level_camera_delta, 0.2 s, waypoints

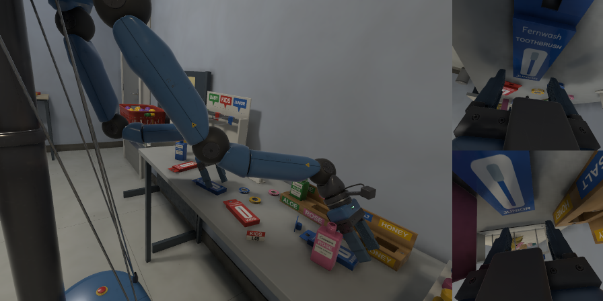R 396 368 477, 48 71 -52, 74 0 68, 62. L 0 383 836, 43 82 -38, 66 0 75, 76. Base. Camera 421, 3 28 96, 100 -10 0

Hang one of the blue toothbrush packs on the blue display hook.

R500500500 L503515497 B500500500
